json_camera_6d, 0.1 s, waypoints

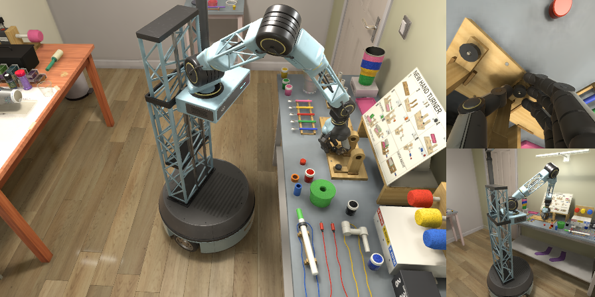R 507 -4 1516, 16 61 77, -63 -54 56, 27, tips 0 -28 176, 30 14 178, 0 23 179, -30 13 178. Base. Camera 1132, -3 -71 -70
{"arm": {"position": [0.507, -0.004, 1.516], "rotation": [-0.764, 0.571, -0.300, -0.626, -0.545, 0.558], "gripper": 0.027, "thumb": [0.000, -0.028, 0.176], "index": [0.030, 0.014, 0.178], "middle": [0.000, 0.023, 0.179], "ring": [-0.030, 0.013, 0.178]}, "base": [0.000, 0.000, 0.000]}

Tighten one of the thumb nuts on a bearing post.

{"arm": {"position": [0.507, -0.002, 1.517], "rotation": [-0.894, 0.422, -0.153, -0.413, -0.637, 0.651], "gripper": 0.009, "thumb": [0.000, -0.001, 0.165], "index": [0.030, 0.001, 0.172], "middle": [0.000, 0.007, 0.173], "ring": [-0.030, 0.001, 0.172]}, "base": [0.000, 0.000, 0.000]}
